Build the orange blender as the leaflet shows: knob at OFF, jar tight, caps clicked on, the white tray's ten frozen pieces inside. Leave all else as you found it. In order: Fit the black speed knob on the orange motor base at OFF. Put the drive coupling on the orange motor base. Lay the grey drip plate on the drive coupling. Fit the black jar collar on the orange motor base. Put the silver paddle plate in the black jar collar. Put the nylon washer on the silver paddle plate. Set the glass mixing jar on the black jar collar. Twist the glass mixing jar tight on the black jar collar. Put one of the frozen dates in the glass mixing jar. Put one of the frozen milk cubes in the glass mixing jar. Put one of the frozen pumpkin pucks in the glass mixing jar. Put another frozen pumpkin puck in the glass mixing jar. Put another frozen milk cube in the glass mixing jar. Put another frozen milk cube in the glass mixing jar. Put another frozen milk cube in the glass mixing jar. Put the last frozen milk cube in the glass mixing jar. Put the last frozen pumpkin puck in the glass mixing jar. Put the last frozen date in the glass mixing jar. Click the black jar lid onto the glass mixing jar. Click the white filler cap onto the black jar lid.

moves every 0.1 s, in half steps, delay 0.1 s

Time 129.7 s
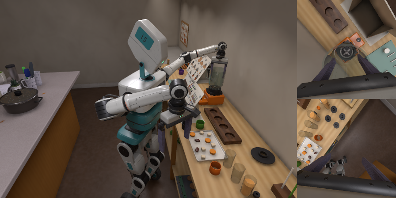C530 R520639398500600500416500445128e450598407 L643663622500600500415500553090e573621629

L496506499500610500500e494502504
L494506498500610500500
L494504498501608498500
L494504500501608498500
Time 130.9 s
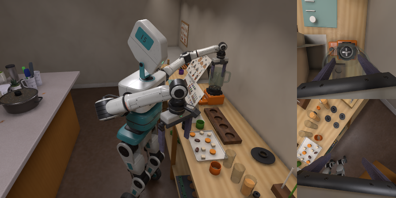C530 R520639398500600500416500445128e450598407 L643664621500600500599500512091e573621629

L497500501498600499500
L497500501498562499500
L497500501498522499500
hold
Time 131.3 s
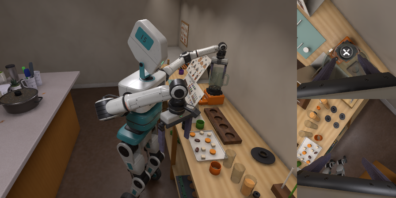C530 R520639398500600500416500445128e450598407 L643664621500600500587500450091e572621629

hold
L497500501498544499500
L497500501498584499500
L497500501500572500500
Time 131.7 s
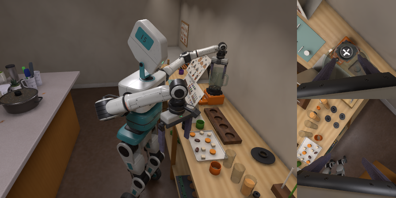C530 R520639398500600500416500445128e450598407 L643664621500600500577500436091e572621629

L499500502500542500500
L499500502500526500500
L499498502500522500500
L497498501500522500500
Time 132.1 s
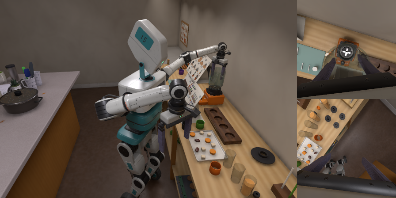C530 R520639398500600500416500445128e450598407 L643664621500600500546500411091e573622629

L498498499500522500500
hold
L500498500500510500500
hold
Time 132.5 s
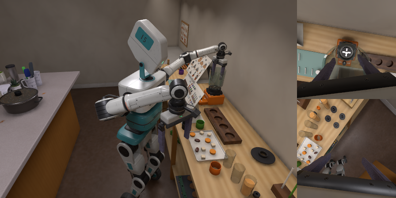C530 R520639398500600500416500445128e450598407 L643664621500600500537500407091e572622629

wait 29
L498498499500508500490
L498496499500508500490
L500494500500508500490
L499490502500506500490
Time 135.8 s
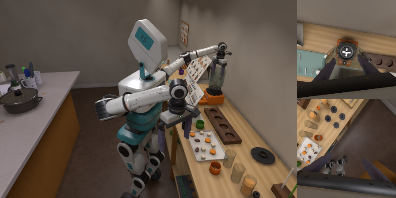C530 R520639398500600500416500445128e450598407 L643664621500600500536500407090e573622629

L497474501499504502489
L498452499
L501424498
L498406493e509434459
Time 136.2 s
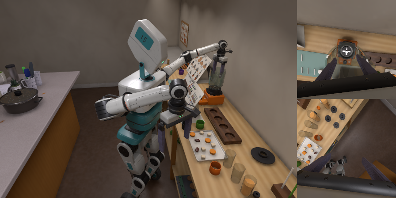C530 R520639398500600500416500445128e450598407 L643658621499600500533500405081e574619627

L493406470500502500500e500424456
L486418447501504498496e490430465
L481450422503508499500e487456483
L476480404502510501497e491480495
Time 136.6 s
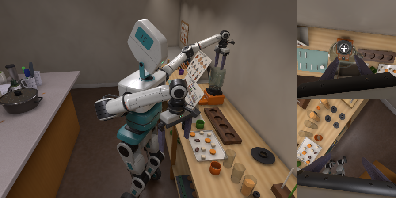C530 R520639398500600500416500445128e450598407 L641638615500600500531500405066e574604619

L474498397499510502500
L474500397497510501497
L472502397497512501500
L473502395498512499497
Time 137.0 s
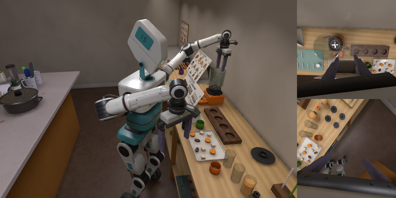C530 R520639398500600500416500445128e450598407 L637636596500600501524501403060e573601617

L473504395498510499500
L470510396497510501497
L467516399497512501500
L464522402499512502500
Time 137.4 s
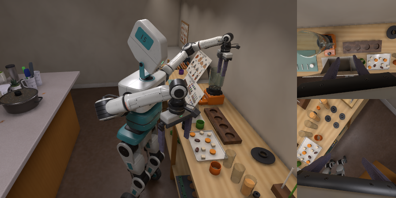C530 R520639398500600500416500445128e450598407 L631636574500600501516501401054e575598612

L462530404498512499500e509490473
L459536407498512499497e506490475
L456542414497512501500e508494475
L455550418497512501500
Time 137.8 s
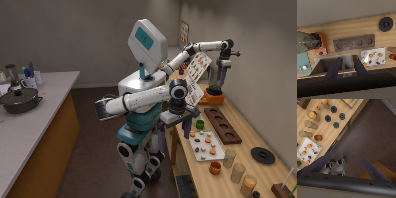C530 R520639398500600500416500445128e450598407 L621643550500600501506501400051e577596606

L453556424498510499500
L449562429498510499497
L450566433497512501500e513502473
L449568437499512502500e512500468
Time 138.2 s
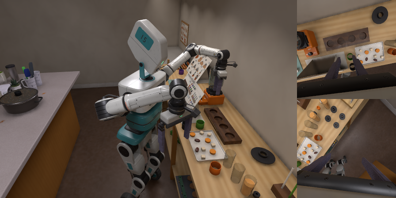C530 R520639398500600500416500445128e450598407 L611655533501600501498501400048e579596600

L448570439499510502500e514502464
L447572441497510501500e515506461
L449570442498510499500
L450570440498510499497
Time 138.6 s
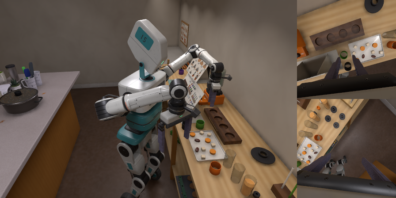C530 R520639398500600500416500445128e450598407 L599671519500600501489501401048e582597592

L450570440498510499500
L447570441499512502496e513510433
L447570441499512502500e509510427
L450572440498510499500
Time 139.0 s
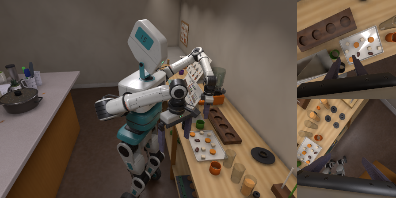C530 R520639398500600500416500445128e450598407 L588686506500600501481501402048e586599578

L450572440498510499500
L453568445497510501500
L469560465
L486550485498502499500
